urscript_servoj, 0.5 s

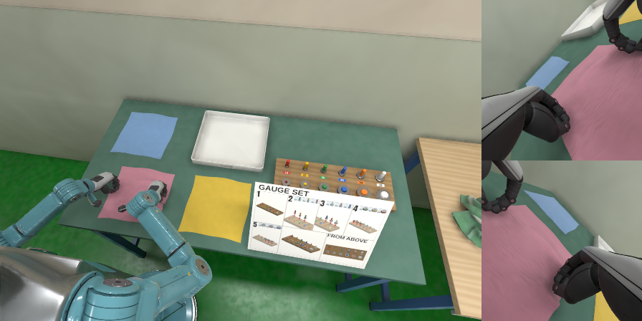R joints 23 20 -46 111 1 -81 46, 439 -93 854, 0 0 -100, 100 8 0, 1, tips 16 42 122, 21 56 123, 4 60 124. L joints 18 19 -37 111 3 -78 35, 447 115 853, 0 0 -100, -99 13 0, 0, tips 16 -44 121, 21 -56 124, 4 -58 124. Torso joints 363. Base. Camera 81 -500 1834, 51 9 -86, 15 -99 -2
servoj([0.3952, 0.3487, -0.8116, 1.9294, 0.0099, -1.4142, 0.7994]) # right
rq_move(252) # right
set_thumb([0.016, 0.042, 0.122]) # right
set_index([0.021, 0.056, 0.123]) # right
set_middle([0.004, 0.060, 0.124]) # right
servoj([0.3178, 0.3366, -0.6541, 1.9337, 0.0599, -1.3547, 0.6074]) # left
rq_move(255) # left
set_thumb([0.016, -0.044, 0.121]) # left
set_index([0.021, -0.056, 0.124]) # left
set_middle([0.004, -0.058, 0.124]) # left
set_torso([0.363])
set_base([0.000, 0.000, 0.0000])

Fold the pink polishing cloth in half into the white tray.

servoj([0.3942, 0.3482, -0.8120, 1.9243, 0.0128, -1.4143, 0.7994]) # right
rq_move(249) # right
set_thumb([0.015, 0.040, 0.124]) # right
set_index([0.022, 0.055, 0.125]) # right
set_middle([0.004, 0.055, 0.125]) # right
servoj([0.3168, 0.3367, -0.6543, 1.9285, 0.0614, -1.3524, 0.6076]) # left
set_thumb([0.015, -0.045, 0.124]) # left
set_index([0.021, -0.051, 0.125]) # left
set_middle([0.004, -0.060, 0.125]) # left
